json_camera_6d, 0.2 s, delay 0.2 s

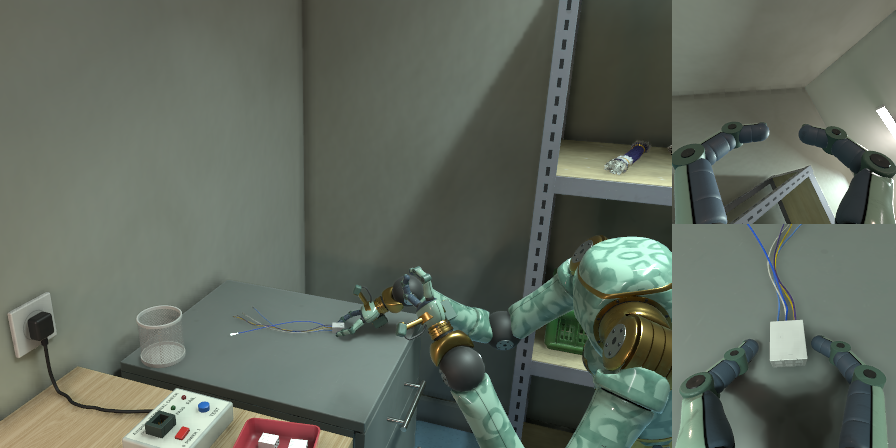R 9 229 1361, -84 50 20, 2 -34 94, 34, tips 0 -22 96, 0 23 97. L 114 75 992, -45 -84 30, 25 -44 -86, 17, tips 0 14 84, 0 -14 84. Camera 689, 1 -94 -34
{"right": {"position": [0.009, 0.229, 1.361], "rotation": [-0.536, -0.796, -0.280, 0.020, -0.344, 0.939], "gripper": 0.034, "thumb": [0.000, -0.022, 0.096], "index": [0.000, 0.023, 0.097]}, "left": {"position": [0.114, 0.075, 0.992], "rotation": [-0.858, 0.312, -0.407, 0.249, -0.440, -0.863], "gripper": 0.017, "thumb": [0.000, 0.014, 0.084], "index": [0.000, -0.014, 0.084]}}

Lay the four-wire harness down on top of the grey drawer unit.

{"right": {"position": [0.014, 0.220, 1.358], "rotation": [-0.536, -0.796, -0.280, 0.021, -0.344, 0.939], "gripper": 0.034, "thumb": [0.000, -0.022, 0.096], "index": [0.000, 0.023, 0.097]}, "left": {"position": [0.114, 0.075, 0.992], "rotation": [-0.858, 0.313, -0.407, 0.249, -0.440, -0.863], "gripper": 0.017, "thumb": [0.000, 0.015, 0.084], "index": [0.000, -0.014, 0.084]}}
